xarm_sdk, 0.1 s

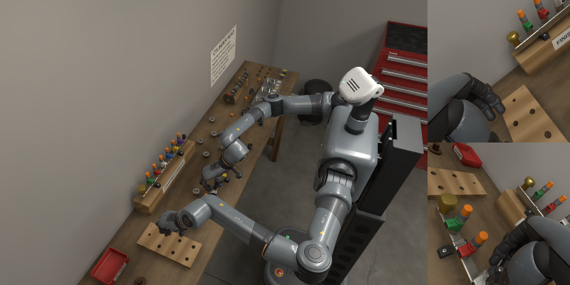R 521 194 101, 0 0 -100, 89 45 0, 12, tips 16 31 124, 25 59 125, 6 60 125, -14 43 56. L 560 464 161, 0 0 -100, -100 7 0, 41, tips 17 -18 124, 26 -75 124, 6 -76 125, -13 -40 67. Base. Camera 211 963 1194, 26 -66 -71, -93 -36 0
right.set_servo_cartesian([521.0, 193.9, 100.9, 179.9, 0.1, 116.6])
right.set_gripper_position(104)
right.move_thumb(16.0, 31.2, 124.0)
right.move_index(24.6, 58.9, 124.7)
right.move_middle(5.6, 60.0, 124.6)
right.move_ring(-13.6, 43.0, 56.1)
left.set_servo_cartesian([560.2, 463.9, 161.2, 179.8, -0.1, -93.7])
left.set_gripper_position(365)
left.move_thumb(17.1, -17.8, 124.0)
left.move_index(26.1, -75.1, 124.2)
left.move_middle(5.6, -75.9, 124.7)
left.move_ring(-13.1, -40.3, 66.6)
base.move(0.0, 0.0, 0.0)

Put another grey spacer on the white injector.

right.set_servo_cartesian([520.6, 192.8, 106.7, 179.9, 0.1, 116.6])
right.set_gripper_position(131)
right.move_thumb(16.0, 29.2, 124.0)
right.move_index(24.6, 60.9, 124.7)
right.move_middle(5.6, 61.3, 124.5)
right.move_ring(-13.5, 43.0, 56.0)
left.set_servo_cartesian([560.2, 463.6, 161.3, 179.8, 0.0, -93.7])
left.move_thumb(17.0, -17.8, 124.0)
left.move_index(26.0, -75.2, 124.2)
left.move_middle(5.6, -75.7, 124.0)
left.move_ring(-13.3, -40.0, 66.2)
